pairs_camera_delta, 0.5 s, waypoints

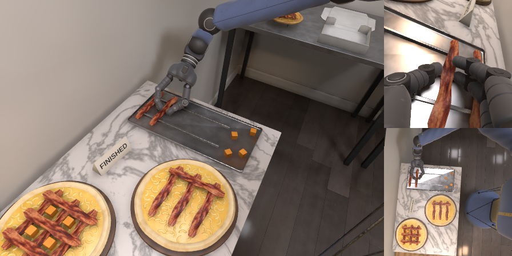R -97 -74 996, -45 89 -8, -89 -46 -5, 16, tips 0 -20 177, 15 16 178, -15 20 179. Base. Camera 702, 6 -69 -72

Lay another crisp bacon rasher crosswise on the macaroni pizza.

position x=+0 y=+0 z=+0 grip=-16 thumb thumb_x=+0 thumb_y=+6 thumb_z=-2 index index_x=+0 index_y=-3 index_z=-1 middle middle_x=+0 middle_y=-7 middle_z=-2 | base forward=+0 left=+0 turn_left=+0.0
